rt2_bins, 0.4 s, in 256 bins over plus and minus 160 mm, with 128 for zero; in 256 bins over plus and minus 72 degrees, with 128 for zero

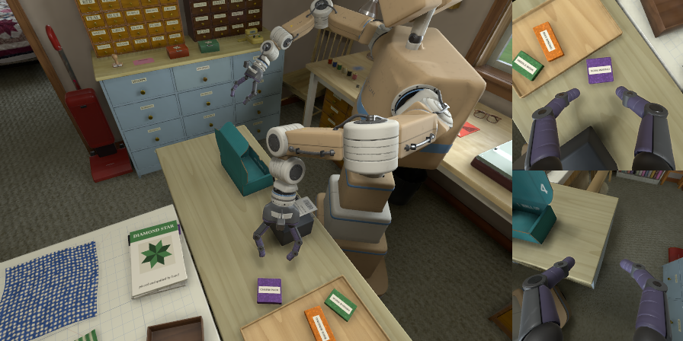R 587 -176 144, 48 56 -67, 76 -65 0, 70, tips 0 -43 146, 0 43 147. L 354 532 104, 2 47 -88, 100 4 4, 55, tips 0 36 146, 0 -35 147. Base. Camera 353 914 781, 10 -71 -70, -99 -15 0

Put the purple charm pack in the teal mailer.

0 129 128 128 128 128 128 113 128 128 128 128 128 128 133 163 94 142 132 135 65 128 138 128 128 118 128 128 128 128
